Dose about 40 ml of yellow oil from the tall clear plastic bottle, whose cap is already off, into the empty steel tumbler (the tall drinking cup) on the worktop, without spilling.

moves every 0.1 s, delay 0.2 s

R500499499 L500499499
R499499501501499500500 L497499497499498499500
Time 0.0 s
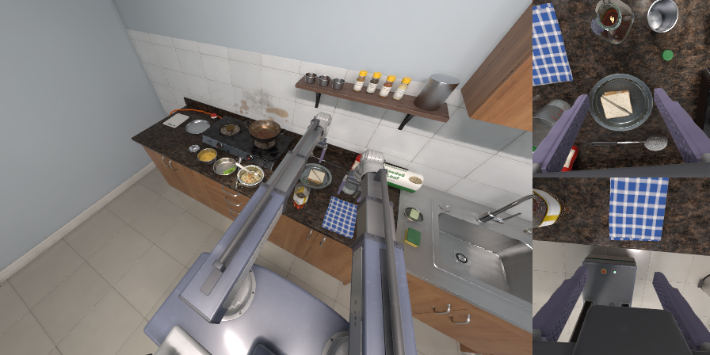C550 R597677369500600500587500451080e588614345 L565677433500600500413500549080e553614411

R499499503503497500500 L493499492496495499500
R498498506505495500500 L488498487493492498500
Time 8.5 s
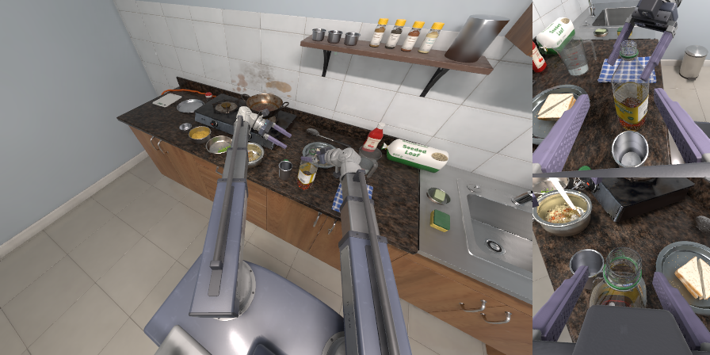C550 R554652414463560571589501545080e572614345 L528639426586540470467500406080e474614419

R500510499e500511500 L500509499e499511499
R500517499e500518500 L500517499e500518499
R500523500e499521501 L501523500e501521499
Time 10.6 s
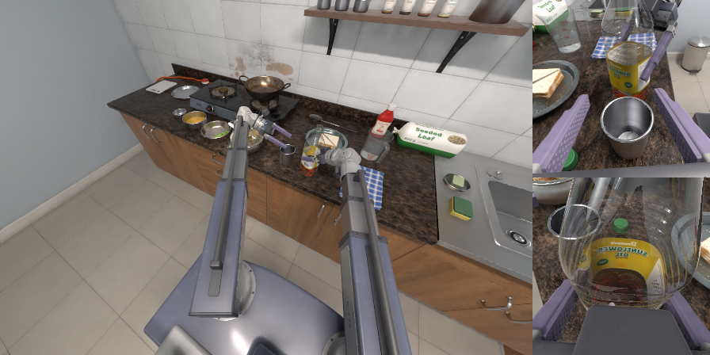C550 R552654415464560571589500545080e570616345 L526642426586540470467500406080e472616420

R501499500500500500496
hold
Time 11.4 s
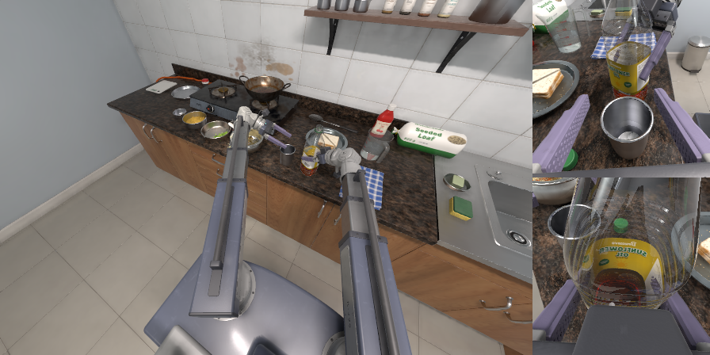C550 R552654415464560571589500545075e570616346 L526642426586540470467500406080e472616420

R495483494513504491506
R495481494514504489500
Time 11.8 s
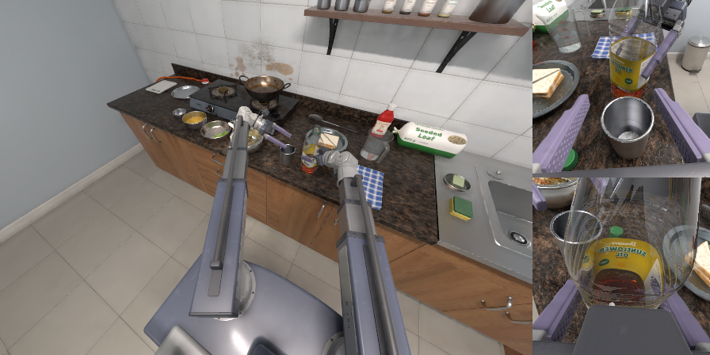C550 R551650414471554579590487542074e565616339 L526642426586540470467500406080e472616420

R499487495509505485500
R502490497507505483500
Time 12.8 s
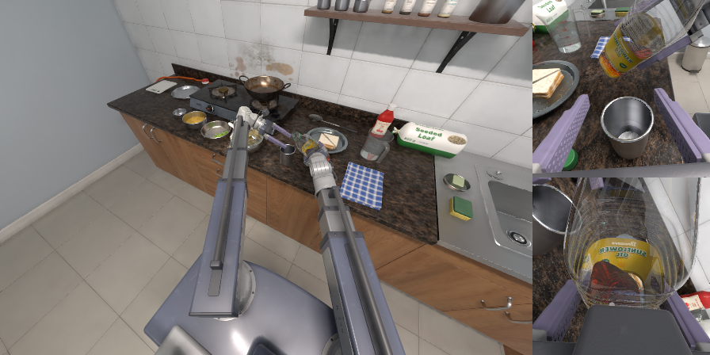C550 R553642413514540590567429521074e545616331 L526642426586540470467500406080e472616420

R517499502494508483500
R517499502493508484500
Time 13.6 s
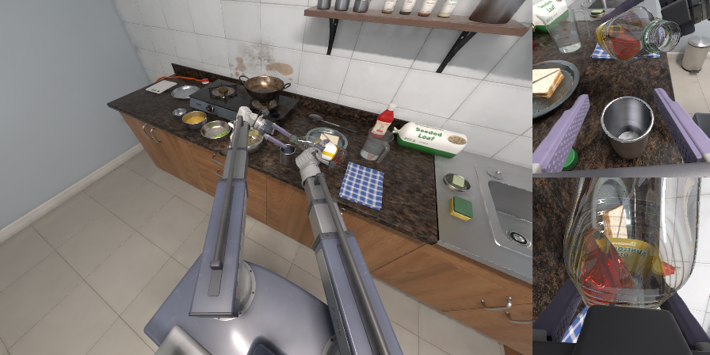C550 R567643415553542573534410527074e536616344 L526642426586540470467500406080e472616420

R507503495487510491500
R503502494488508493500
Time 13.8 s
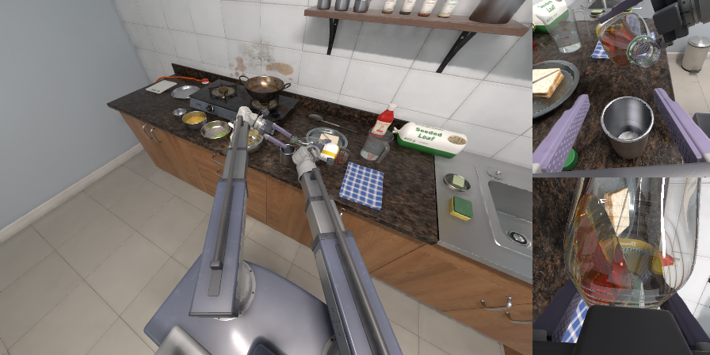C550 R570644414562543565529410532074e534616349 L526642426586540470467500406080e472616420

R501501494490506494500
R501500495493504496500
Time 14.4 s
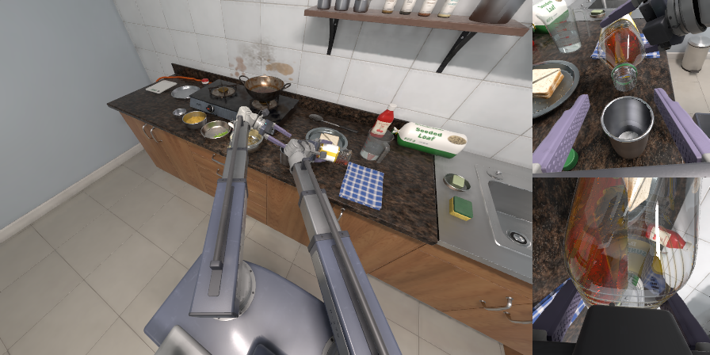C550 R572646412576546546523415547074e528616359 L526642426586540470467500406080e472616420

hold
hold
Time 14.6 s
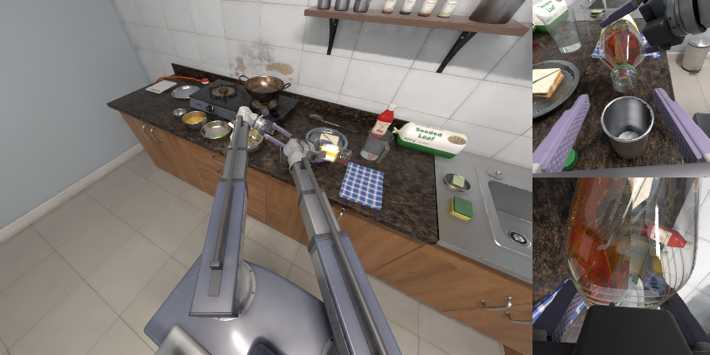C550 R572646412576546545524415548074e528616359 L526642426586540470467500406080e472616420

hold
hold
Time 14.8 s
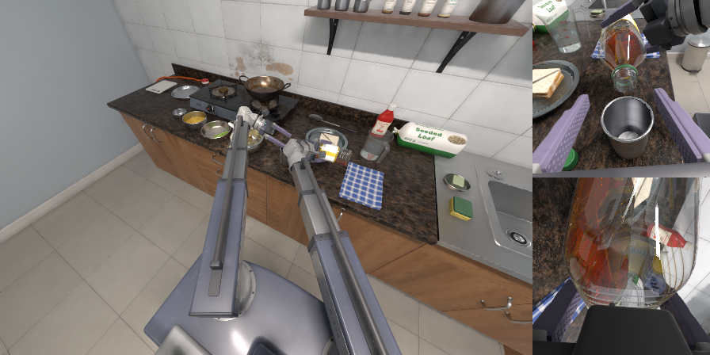C550 R571645412576546545523415547074e527616359 L526642426586540470467500406080e472616420

R501498499
hold
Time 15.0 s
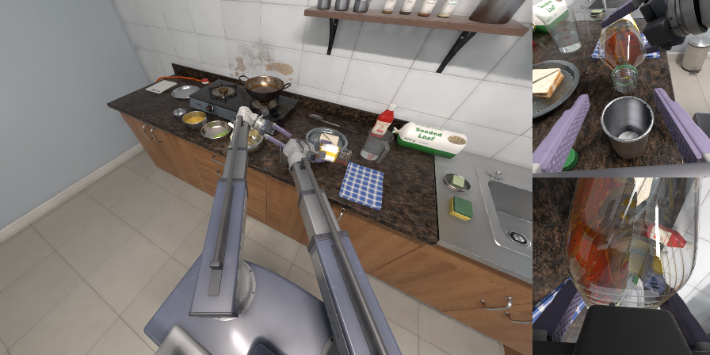C550 R571645412576546545523415547074e527616359 L526642426586540470467500406080e472616420

hold
hold
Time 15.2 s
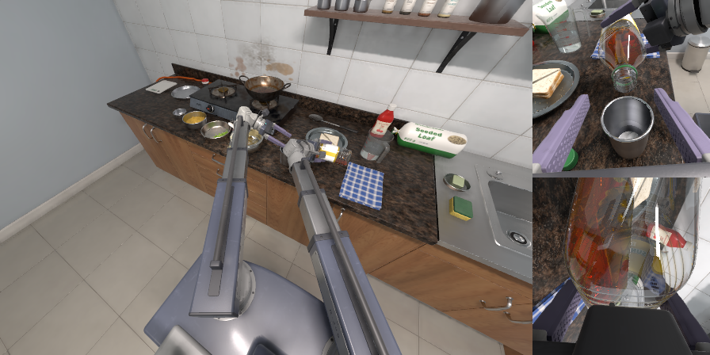C550 R572645412576546545523415547074e528616359 L526642426586540470467500406080e472616420

hold
hold
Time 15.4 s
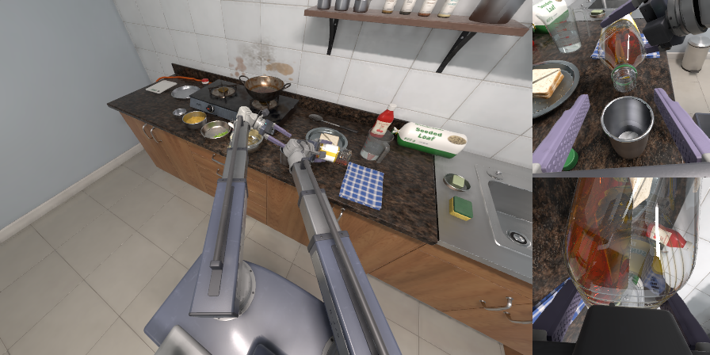C550 R572645412576546545523415547074e528616359 L526642426586540470467500406080e472616420

hold
hold
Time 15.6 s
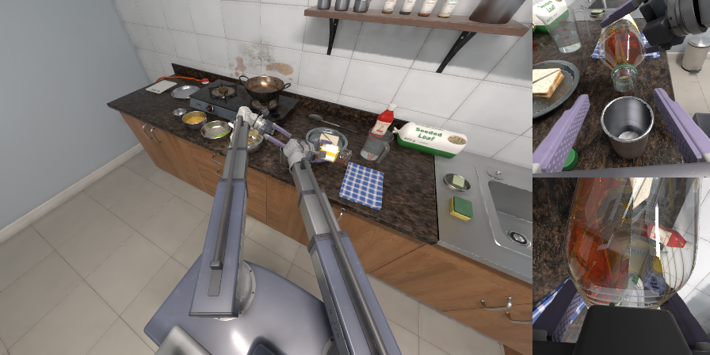C550 R572645412576546545523415547074e528616359 L526642426586540470467500406080e472616420

hold
hold
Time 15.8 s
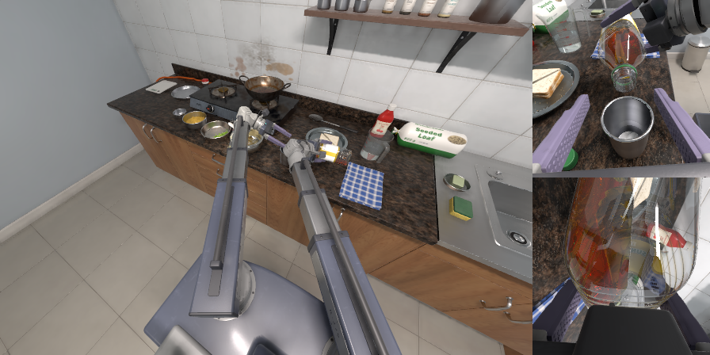C550 R572645412576546545523415547074e528616359 L526642426586540470467500406080e472616420

hold
hold
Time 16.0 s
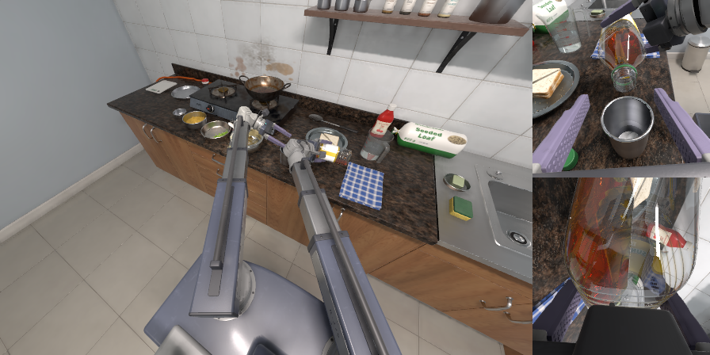C550 R572645412576546545523415547074e528616359 L526642426586540470467500406080e472616420

R500496499499500498500
R500494499498500496500
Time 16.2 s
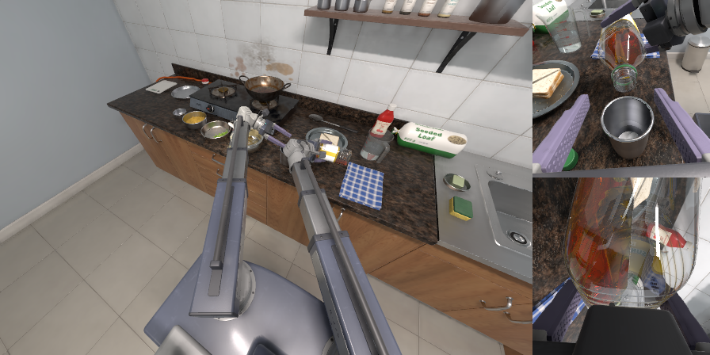C550 R572645412576546545523415547074e528616359 L526642426586540470467500406080e472616420

R500494499497500496500
R500495499498500496500
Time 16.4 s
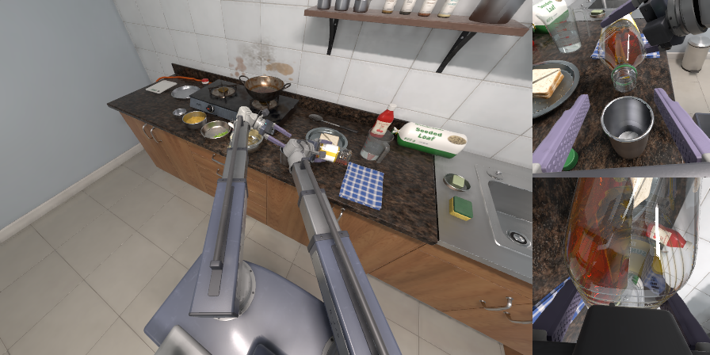C550 R572645412577546545523415548074e527616359 L526642426586540470467500406080e472616420

R500494499498500496500
R500495499498500497500
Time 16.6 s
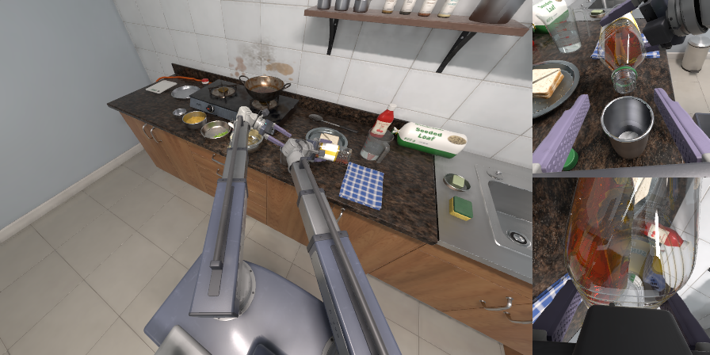C550 R571644412578544544520416550074e527616359 L526642426586540470467500406080e472616420

R501496499499500497500
R501496499499500498500
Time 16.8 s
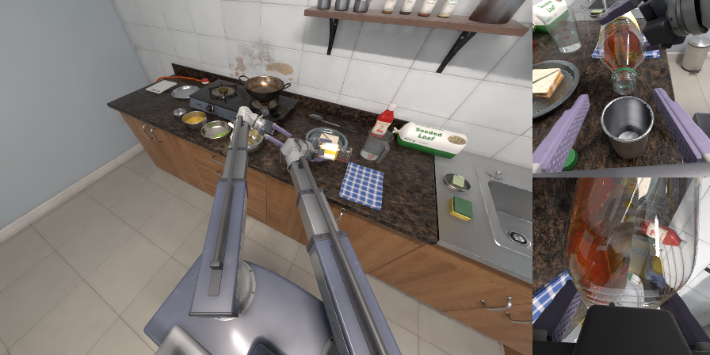C550 R571643412579543543518416551074e526616360 L526642426586540470467500406080e472616420

hold
hold
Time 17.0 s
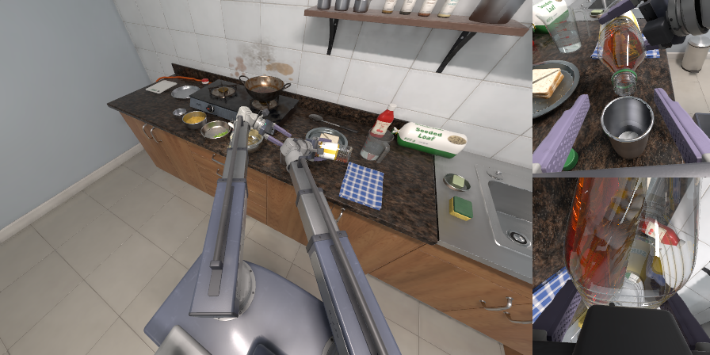C550 R571643412580542543516416552074e525616360 L526642426586540470467500406080e472616420

hold
hold
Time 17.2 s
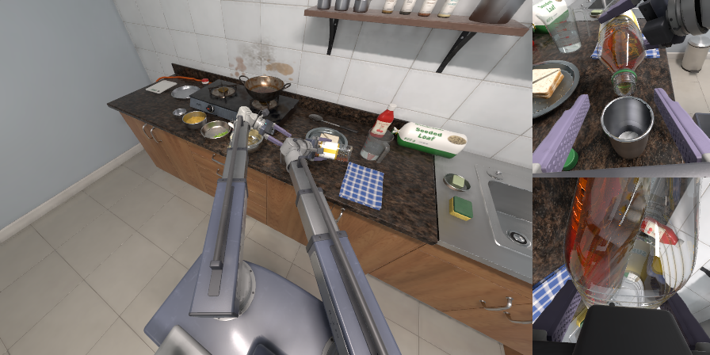C550 R571642412581541542515416553074e525616361 L526642426586540470467500406080e472616420

hold
hold
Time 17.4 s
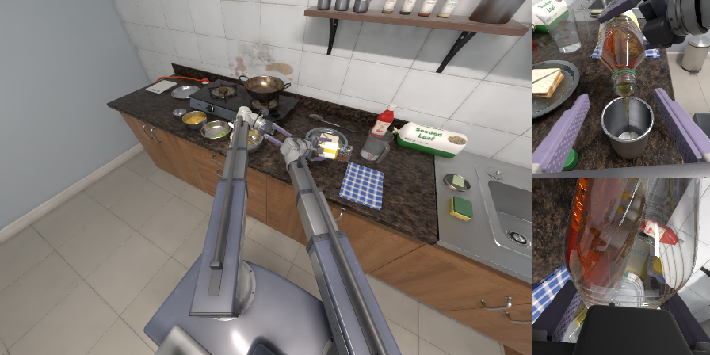C550 R571642412581541542515416553074e525616361 L526642426586540470467500406080e472616420

hold
hold
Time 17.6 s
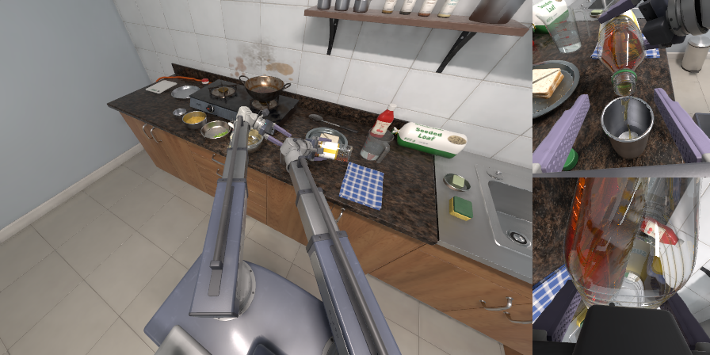C550 R571642412581541542515416553074e525616361 L526642426586540470467500406080e472616420

hold
hold
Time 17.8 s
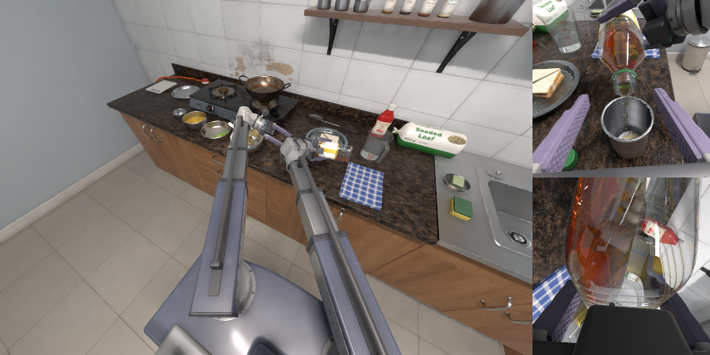C550 R571642412581541542515416553074e525616360 L526642426586540470467500406080e472616420

hold
hold
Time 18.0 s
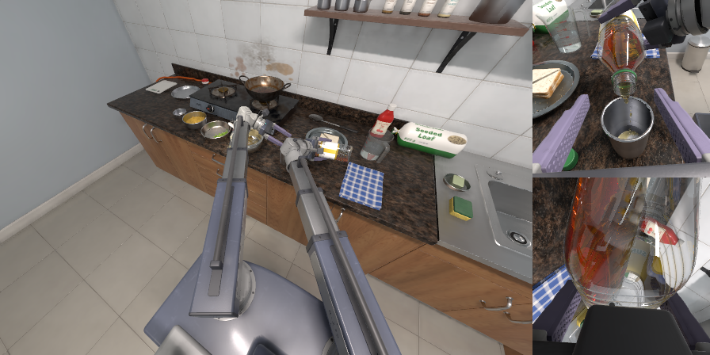C550 R571642412581541542515416553074e525616360 L526642426586540470467500406080e472616420

R500498498
R500498498500500499500
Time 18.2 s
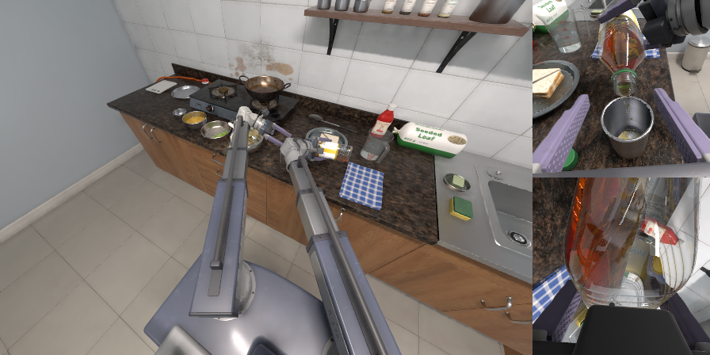C550 R571642412581541542515416553074e525616361 L526642426586540470467500406080e472616420

R500498499
hold
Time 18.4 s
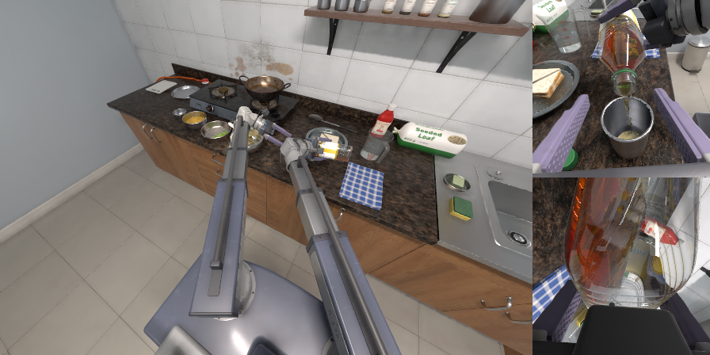C550 R571642412581541542515416553074e525616360 L526642426586540470467500406080e472616420

hold
hold
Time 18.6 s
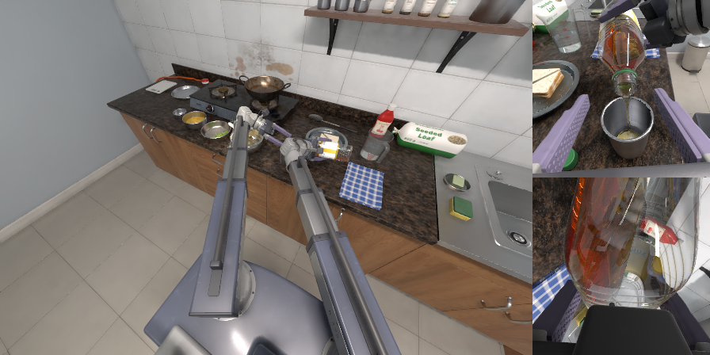C550 R571642412581541542515416553074e525616360 L526642426586540470467500406080e472616420

hold
hold
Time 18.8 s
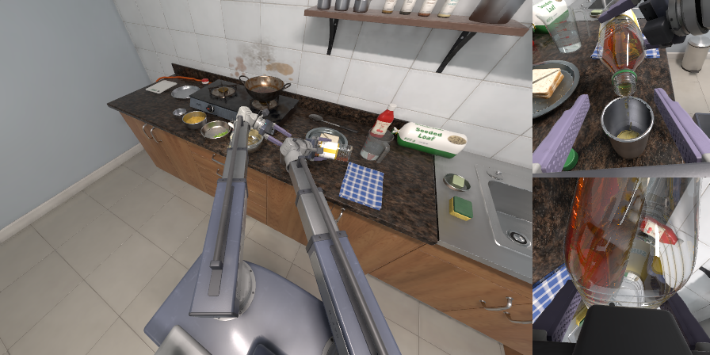C550 R571642412581541542515416553074e525616361 L526642426586540470467500406080e472616420

hold
hold
